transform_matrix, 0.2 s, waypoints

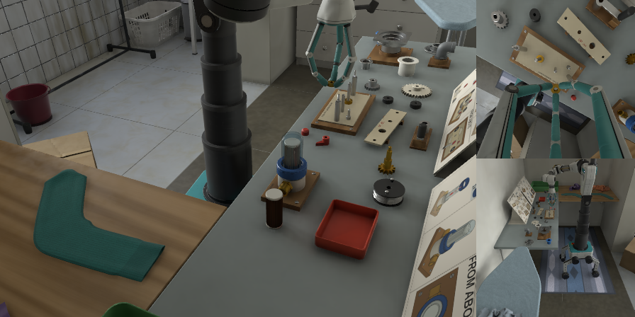R 356 -136 923, 0 0 -100, -4 -100 0, 16, tips 0 -14 199, 13 7 199, -13 8 199. Base. Camera 543 -1125 1377, -34 76 -56, 92 38 -5
matrix: 0.999 -0.043 0.002 0.356 -0.043 -0.999 0.001 -0.136 0.002 -0.001 -1.000 0.923; gripper: 0.016; thumb: 0.000 -0.014 0.199; index: 0.013 0.007 0.199; middle: -0.013 0.008 0.199
base: 0.000 0.000 0.000

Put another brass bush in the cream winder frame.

matrix: 0.982 0.189 0.002 0.377 0.189 -0.982 0.002 -0.124 0.002 -0.001 -1.000 0.939; gripper: 0.003; thumb: 0.000 -0.004 0.196; index: 0.000 0.000 0.194; middle: 0.000 0.000 0.194
